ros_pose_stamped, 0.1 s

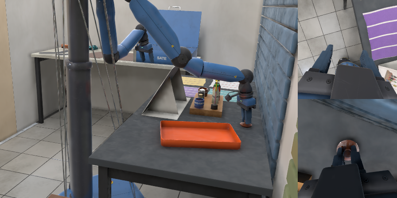R 619 -412 31, 17 -3 -99, -16 -99 1, 18. L 439 423 190, 31 15 -94, 43 -90 0, 68. Base. Camera -419 -1552 568, 39 87 -29, 92 -40 4
right_pose: {position: {x: 0.6186, y: -0.4115, z: 0.0314}, orientation: {x: 0.993, y: -0.081, z: 0.084, w: 0.010}}
right_gripper: {position: 0.0184}
left_pose: {position: {x: 0.4386, y: 0.4233, z: 0.1896}, orientation: {x: -0.960, y: -0.218, z: -0.171, w: 0.040}}
left_gripper: {position: 0.0683}
base: {forward: 0.0000, left: 0.0000, turn_left: 0.000}

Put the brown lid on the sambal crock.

right_pose: {position: {x: 0.6178, y: -0.4115, z: 0.0340}, orientation: {x: 0.993, y: -0.081, z: 0.084, w: 0.010}}
right_gripper: {position: 0.0127}
left_pose: {position: {x: 0.4379, y: 0.4233, z: 0.1923}, orientation: {x: -0.960, y: -0.218, z: -0.171, w: 0.040}}
base: {forward: 0.0000, left: 0.0001, turn_left: 0.000}
